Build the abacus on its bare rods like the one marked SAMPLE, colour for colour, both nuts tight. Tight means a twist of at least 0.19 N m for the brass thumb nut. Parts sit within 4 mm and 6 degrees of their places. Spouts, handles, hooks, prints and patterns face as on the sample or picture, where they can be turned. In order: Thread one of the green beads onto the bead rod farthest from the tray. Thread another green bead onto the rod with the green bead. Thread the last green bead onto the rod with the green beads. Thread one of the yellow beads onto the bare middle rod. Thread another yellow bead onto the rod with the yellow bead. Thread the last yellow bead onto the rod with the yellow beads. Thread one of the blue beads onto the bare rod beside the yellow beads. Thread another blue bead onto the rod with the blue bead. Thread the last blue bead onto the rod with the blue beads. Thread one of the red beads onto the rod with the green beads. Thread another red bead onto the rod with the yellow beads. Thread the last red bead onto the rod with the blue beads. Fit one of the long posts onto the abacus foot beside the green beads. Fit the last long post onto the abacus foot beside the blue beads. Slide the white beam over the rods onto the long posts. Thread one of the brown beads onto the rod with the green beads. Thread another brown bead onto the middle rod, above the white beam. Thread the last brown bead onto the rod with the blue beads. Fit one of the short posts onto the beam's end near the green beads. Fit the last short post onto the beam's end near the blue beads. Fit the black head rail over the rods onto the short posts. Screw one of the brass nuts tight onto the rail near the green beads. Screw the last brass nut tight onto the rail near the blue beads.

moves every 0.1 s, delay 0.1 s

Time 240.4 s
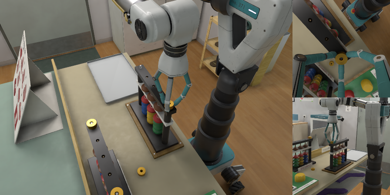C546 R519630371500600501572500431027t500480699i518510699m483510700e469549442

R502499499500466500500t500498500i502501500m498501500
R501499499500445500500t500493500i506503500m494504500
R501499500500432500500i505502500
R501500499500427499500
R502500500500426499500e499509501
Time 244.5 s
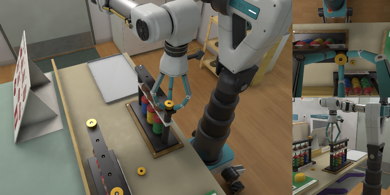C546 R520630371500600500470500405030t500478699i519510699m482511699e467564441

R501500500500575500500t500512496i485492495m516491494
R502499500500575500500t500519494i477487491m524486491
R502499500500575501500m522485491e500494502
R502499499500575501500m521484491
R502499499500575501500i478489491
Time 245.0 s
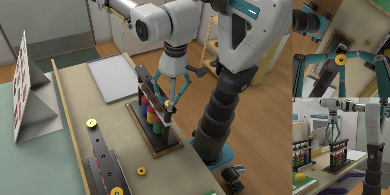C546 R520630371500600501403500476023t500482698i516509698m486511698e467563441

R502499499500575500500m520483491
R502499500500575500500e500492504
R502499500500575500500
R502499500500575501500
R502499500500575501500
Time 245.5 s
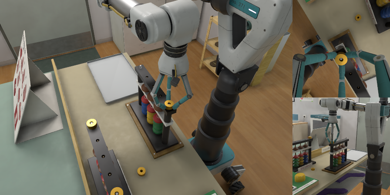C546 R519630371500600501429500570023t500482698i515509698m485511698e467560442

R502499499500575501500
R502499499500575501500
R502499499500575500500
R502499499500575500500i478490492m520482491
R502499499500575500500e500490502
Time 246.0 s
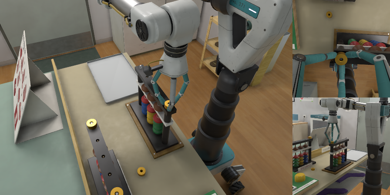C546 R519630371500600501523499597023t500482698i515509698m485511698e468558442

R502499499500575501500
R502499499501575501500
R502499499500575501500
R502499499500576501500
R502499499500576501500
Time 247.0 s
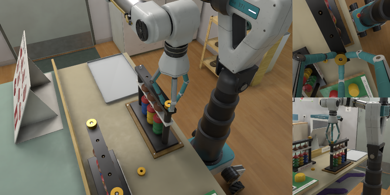C546 R520630371500600501580500439023t500481698i514509698m485510699e469550442

Rt500510497i486495495m514487494
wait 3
Rt500505499i493497498m507494498
Rt500501500i500499500m501500500
Rt500499500i501500500m499500500
R501499499500496500500t500498500i501501500m499500500
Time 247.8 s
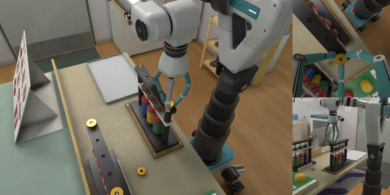C546 R520630371500600501573500431027t500479698i516509699m483510699e469550442

R502499499500477500500t500498500i501501500m498500500e500500501
R502499499500455500500t500498500i502501500m498501500
R502499500500437500500t500497500i502502500m497502500
R502499500500429500500t500499500i502502500m497502500
R501499500500426500500t500498500i504502500m497502500
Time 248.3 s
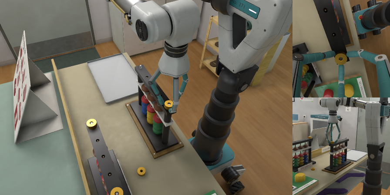C546 R520630371500600500598500481034t500476698i519512699m480512699e468552442

R501499500500426500500m497501500
R501499499500425500500t500498501i503501500m498501500
R501500499500425500500t500498501i502501501
R501500499500425500500
R502499500500425500500
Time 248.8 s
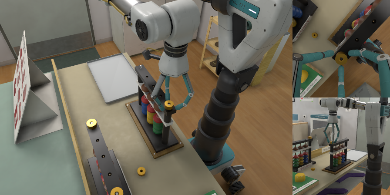C546 R520630371500600501568500574042t500473699i524514700m477513699e468556442

R502499500500425499500e500506500
R502499500500425500500
R502499499500425500500
R501499499500425500500
R501499499500425499500
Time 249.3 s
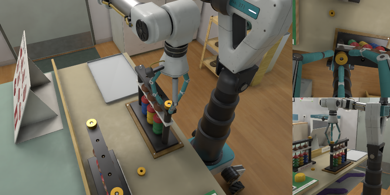C546 R520630371500600501472499596042t500473699i524514700m477513699e468559442

R501499500500425499500
R501499500500425499500
R502499500500425500500
R502500499500425500500e500504500
R502500499500425500500
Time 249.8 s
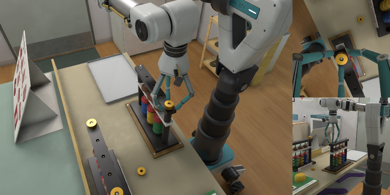C546 R520630371500600501404500526042t500473699i524514700m477513699e467562441

R501499499500425500500
R501499500500425499500
R501499500500425499500
R501499500500425499500
R502499499500425500500
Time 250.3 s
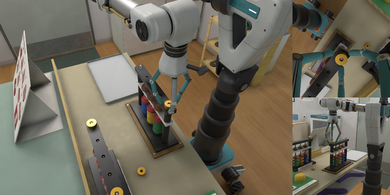C546 R520630371500600501427501431042t500473699i524514700m477513699e467564441

R502499499500425500500
R502499499500425500500e499502502
R501500500500429500500
R501499500500448500500
R501499500500470500500
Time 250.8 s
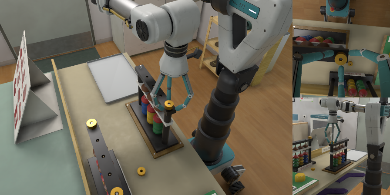C546 R520630371500600500515500401042t500473699i524514700m477513699e467565441

hold
hold
hold
hold
Rt500505500i495497500m504498500
hold
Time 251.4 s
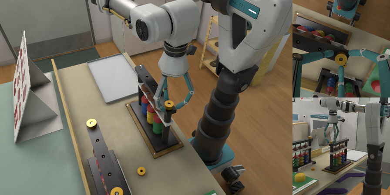C546 R520630371500600500526500403039t500474699i522513700m478513699e467565441

Rt500505500i495497500m504498500
Rt500501500i499499500m500500501
Rt500505499i493496498m506496499
Rt500502500i499499500m502499500
Rt500504499i494497498m506497498
Rt500511496i486492495m513493495
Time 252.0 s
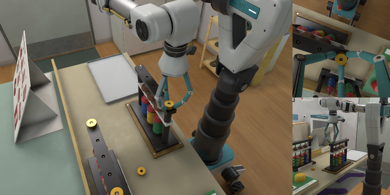C546 R520630371500600500526500403026t500480699i516510699m483510699e467565441

R502500499500512500500
R502499499500533500500t500509497i488492495m511493496
R502499499500554501500t500510497i486491495m512492496
R502499499501568501500t500511497i485492495m513490495
R502499500501573501500t500512497m514490495
R501499500500575500500i484492494
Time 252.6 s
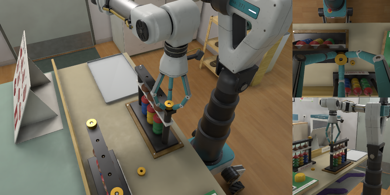C546 R520630371500600501471501404024t500481698i515508699m484510699e467565441

R501499500500575501500t500514496i482490493m517488493e498494506
R501499500500575501500t500514495i481489492m518487492
R502499500500575501500
R502499500500575501500i481490493m516488494
R502499500500575501500i480489493m518487493
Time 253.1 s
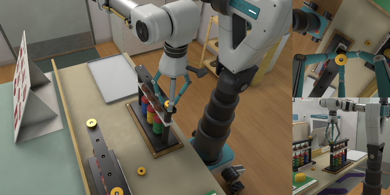C546 R520630371500600501403500475024t500482698i515509699m484510698e467562441

R502499500500575501500t500515495i479488491m520485492
R502499500500575501500m519485492
R502499500500575500500e500492504
R502499500500575500500
R502499500500575501500
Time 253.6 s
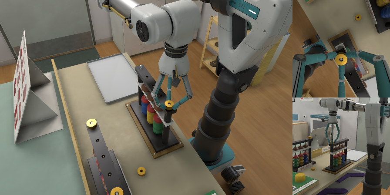C546 R520630371500600501428499570023t500482698i515509699m484510699e467560442

R502499500500575501500
R502499499500575501500
R502499499500575501500
R502499499500575501500
R502499499500575501500i478489491
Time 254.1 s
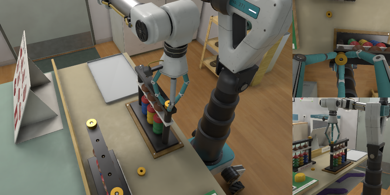C546 R520631371500600501522499598023t500482698i515508699m484510699e468557442

R502499499500575501500
R502499499500575501500e500491503
R502499499500575501500
R502499498500575501500
R502499499500575500500
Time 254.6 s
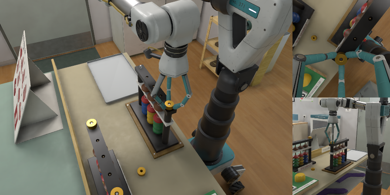C546 R520631371500600501595500532023t500482698i515509699m484510699e468554442

R501499498500575500500
R501499498500576501500e501489503
R501499498500563501500t500516495i477489491m519484492
R501499499500541501500
R501499499500520500500
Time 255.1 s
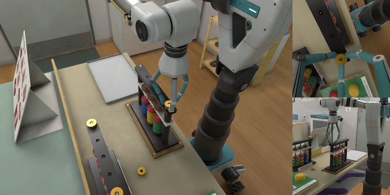C546 R520631371500600501580501440023t500481698i515508699m484509699e469550442

hold
Ri479490492m519485492
hold
Rt500511496i484492494m514489494
Rt500504499i495497498m505496498
Rt500499500i501500500m499500500
R501499499t500499500i501501500m499501500
R501499499500496500500t500499500i501501500m498501500
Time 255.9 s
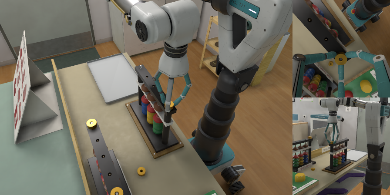C546 R520631371500600501573500432027t500479698i516509699m483510699e469550442

R501499499500477500500t500498500i501501500m498501500
R502499499500455500500t500495500i505503500m496502500
R502499500500437500500t500495500i505503500m496502500
R502499500500429500500t500497501
R501500500500426500500t500499501i502501501m498501501
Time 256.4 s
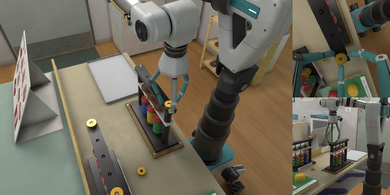C546 R520630371500600501596500472038t500474699i522513699m478513699e468553442

R501500500500426500500e498507503
R501499499500425500500
R502499500500425500500
R502499499500425499500
R502499500500425499500
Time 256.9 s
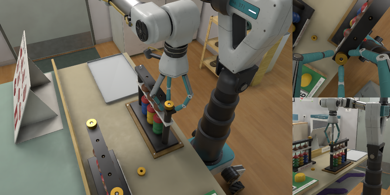C546 R520631371500600501574500567041t500473700i523513700m477513700e468556442

R501499499500425499500
R501499500500425500500
R501499499500425500500
R502499499500425500500e499507501
R502499499500425500500
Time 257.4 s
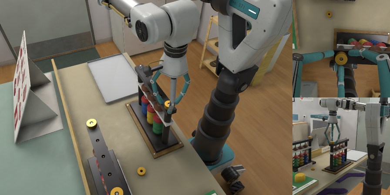C546 R520630371500600501482499598041t500473700i523513700m477513700e468560442

R501499500500425500500
R502500500500425499500
R501500500500425499500
R501500499500425499500e499504503
R501499499500425500500
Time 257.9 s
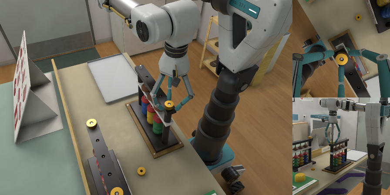C546 R520631371500600501407500536041t500473700i523513700m477513700e467562442

R502499499500425500500
R502499499500425500500
R501499500500425499500
R501499500500425499500
R501499500500425499500
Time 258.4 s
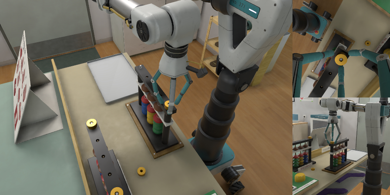C546 R520631371500600501421500439041t500473700i523513700m477513700e467564441

R502499499500425500500
R502499499500425500500
R502499499500429500500
R501500500500448500500
hold
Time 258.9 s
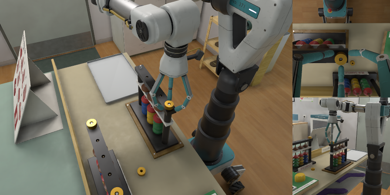C546 R520630371500600500509500400041t500473700i523513700m477513700e467566441

R501499500500488500500
hold
R502499499
hold
Rt500505500i495497500m505497500
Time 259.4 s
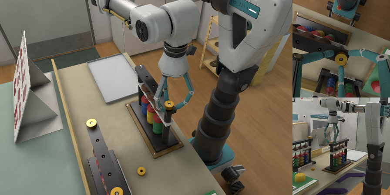C546 R520631371500600500526500403041t500473700i523513700m477513700e467566441

hold
Rt500505500i495497500m505497500
Rt500503499i495497498m504498498
Rt500510497i488493496m512493496
Rt500515495i482489493m518490493
R502499500500512500500t500518494i479487491m522487491
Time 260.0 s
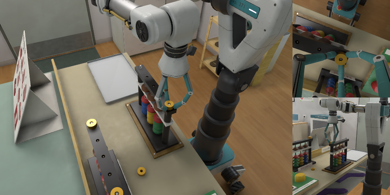C546 R520631371500600500526500403024t500480699i515509699m484509699e467566441

R502499500500534501500t500518494i478487491e499495503
R502499500500555501500
R502498500501568501500m522486491
R502498500501573500500
R502498500500574500500
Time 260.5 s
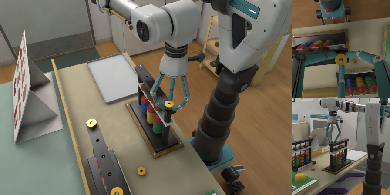C546 R520631371500600501461501408024t500481698i515509699m485510699e467565441

R502499500500575501500
R502499500500575501500t500516495i478488491m520484491
R502499500500575501500e499493504
R502498500500575500500i478489491m519484491
R502498500500575500500
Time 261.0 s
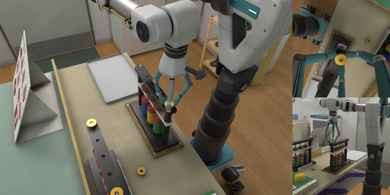C546 R520631371500600501401500485024t500481698i515509699m485510699e467563441

R502499500500575501500
R502499500500575501500
R502499500500575501500
R502499499500575501500
R502499499500575500500e500493503
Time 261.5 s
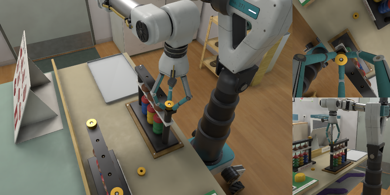C546 R520631371500600501436499577024t500481698i515509699m485510699e467561442

R502499499500575501500
R502498499500575501500
R502498499500575501500
R502499499500575500500
R502499499500576500500
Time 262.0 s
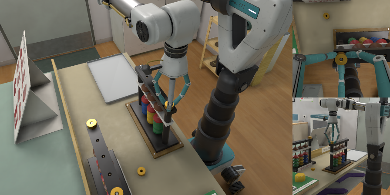C546 R520631371500600501532499595024t500481698i515509699m485510698e468558442

R502499499500576501500
R502499499500575501500e500490503
R502498499500575501500
R502498499500575501500
R502499499500575500500
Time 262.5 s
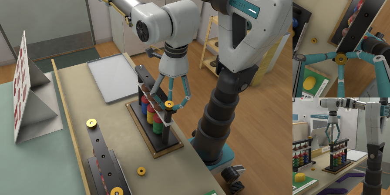C546 R520631371500600501598500522023t500481698i514510699m484508698e468554442

R501499499500575500500
R501499499500575500500
R501498499500563501500t500517495i479486491m521487492
R501498499500541501500
Rt500514496i483488493m518489493
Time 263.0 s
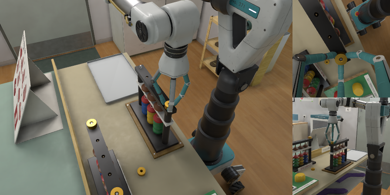C546 R520631371500600501577500436023t500481698i515509699m484508699e468552442

R501499499500508500500t500511497i487490495m513491495
Rt500510497i487491495m512492495
Rm511492496
Ri487492495
Rt500507498i490494497m508494497
R501499500500499500500t500503499i497498499m503498499
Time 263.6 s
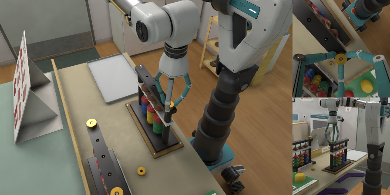C546 R520631371500600501572500431025t500480699i516509699m484509699e468551442

Rt500499500i501500500m499500500
Rt500499500i501500500m499501500
R502499500500496500500t500498500i501501500m499501500
R502499500500477500500t500498500i502501500m498501500e501500500
R502499499500455500500t500495500i505503500m495502500
R502499499500438500500i505503500m495503500
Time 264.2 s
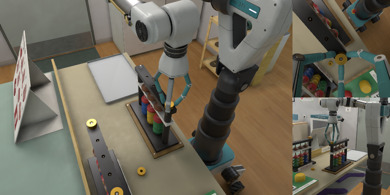C546 R520631371500600501580500440031t500477699i519511699m482511699e468552442

R501499499500430500500
R501499500500427500500i502501500
R501499500500425500500t500499501m499501501
R502499500500425500500
R502499500500425500500
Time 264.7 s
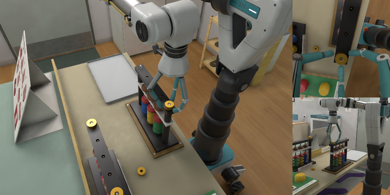C546 R520631371500600500595500531042t500473699i523514699m477514700e468555442

R502500499500425500500
R501499499500425499500
R501499499500425500500e499505502
R501499500500426500500
R502499500500426500500
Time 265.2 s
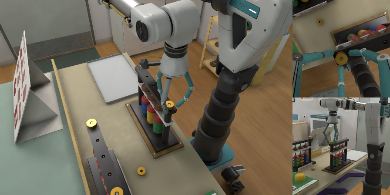C546 R520631371500600501523499597042t500473700i524514699m476514700e468558442

R502500500500425500500
R502499499500425499500
R501499499500425499500
R501499499500426499500
R501499500500425500500
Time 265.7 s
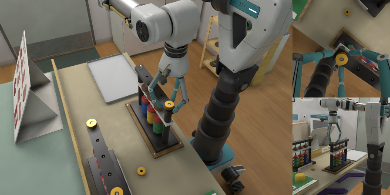C546 R520631371500600501429500571042t500473700i524514699m476514700e467561442

R501499499500425500500
R502499499500425500500
R502500499500425500500e499503502
R502500500500426499500
R501499500500426499500
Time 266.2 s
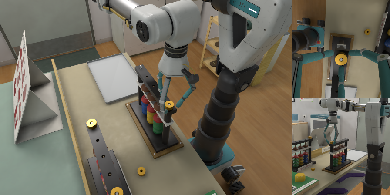C546 R520631371500600501403500477042t500473700i524514699m476514700e467563441

R501499500500425499500
R501499499500425500500
R501499499500425500500
R502499499500425500500
R502499500500429500500
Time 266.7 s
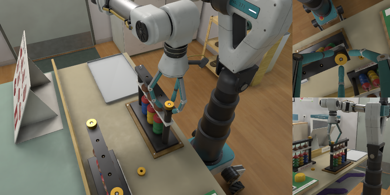C546 R520631371500600501469501405042t500473700i524514699m476514700e467565441

R501500500500448500500
R501500500500470500500
hold
hold
hold
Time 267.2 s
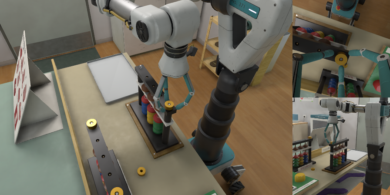C546 R520631371500600501524501403042t500473700i524514699m476514700e467566441

hold
Rt500506500i496497500m505497500
hold
Rt500506500i501500500m505497500
Rt500507498i491495497m510494497
Rt500508497i489494497m510494496
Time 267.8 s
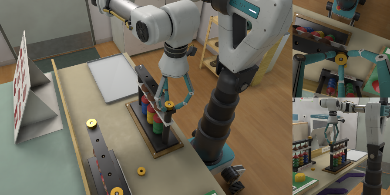C546 R520631371500600501524501403032t500479700i522512699m482511700e467566441

Rt500509497i488494497m510494496
R502498499500512500500t500509498i491494498m511493497
R502498499500533500500t500510497i490493497m512493496e500495502
R502498499500553501500t500511497i488493496m513492495
R502499499500565501500t500512496i487492495m514491494
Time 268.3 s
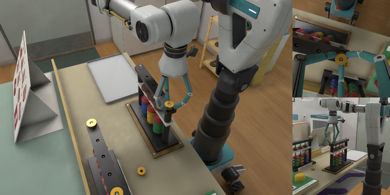C546 R520631371500600501506501400025t500481699i517509698m485509699e467565441

R502499499500570501500t500513496i485492495m515490494
R502499499500572500500t500514495i484491494m517489493
R502498499500573500500t500515495i483490494m518488493
R502498499500573500500t500516495i482489493m520488492
R502498499500573501500t500517494i481487492m521487491
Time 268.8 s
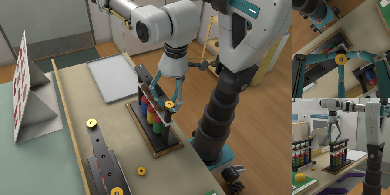C546 R520631371500600501422501437024t500482698i516510698m485509699e467564441

R502498499500573501500t500518494i479486491m522486490e500493502
R502498499500573501500t500519494i478486491m523485490
R502498499500573501500t500519493i478485490m524485489
R502498499500573500500
R502498499500573500500t500518494i479485491m523485490
